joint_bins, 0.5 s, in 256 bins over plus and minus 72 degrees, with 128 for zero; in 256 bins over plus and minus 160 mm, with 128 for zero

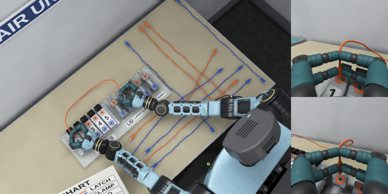R joints 23 -1 -39 60 72 20 34, 656 14 111, 95 30 0, 30 -95 0, 0, tips 19 -5 108, 19 6 108, -19 10 108, -19 -8 108. L joints 23 -1 3 53 49 21 40, 704 302 94, 96 30 -2, 30 -96 -2, 0, tips 19 5 106, 19 -5 107, -19 -9 107, -19 11 108. Torso joints 811. Base. Camera 133 336 1703, 24 -22 -94, -77 -64 -4

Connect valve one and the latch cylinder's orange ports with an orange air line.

129 128 126 124 126 131 132 0 128 128 128 128 128 128 128 128 128 128 128 128 128 128 128 128 128 128 128 1 128 128 128 128 128 128 128 128 128 128 128 128 128 128 128 128
